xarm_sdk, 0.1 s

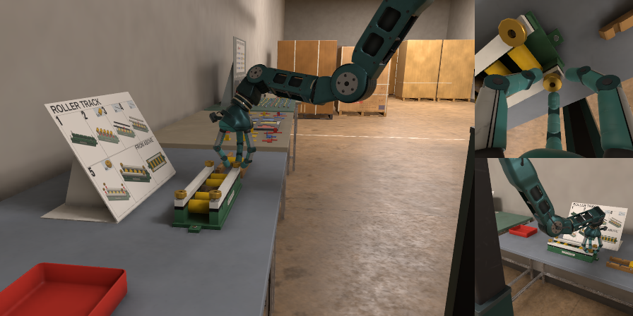R 522 -148 79, 0 0 -100, -88 -48 0, 37, tips 0 -27 153, 24 14 153, -23 13 152. Base. Camera 328 916 349, 17 -96 -23, -98 -18 0
arm.set_servo_cartesian([522.1, -148.0, 79.1, 179.8, 0.2, -61.4])
arm.set_gripper_position(215)
arm.move_thumb(0.0, -27.1, 152.5)
arm.move_index(23.7, 13.7, 152.9)
arm.move_middle(-22.9, 13.2, 152.0)
base.move(0.0, 0.0, 0.0)

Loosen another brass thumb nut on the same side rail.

arm.set_servo_cartesian([522.5, -146.9, 78.3, 179.8, 0.2, -87.6])
arm.set_gripper_position(213)
arm.move_thumb(0.0, -26.8, 152.1)
arm.move_index(23.5, 14.0, 152.9)
arm.move_middle(-22.5, 12.8, 151.8)
base.move(-0.1, 0.0, 0.0)
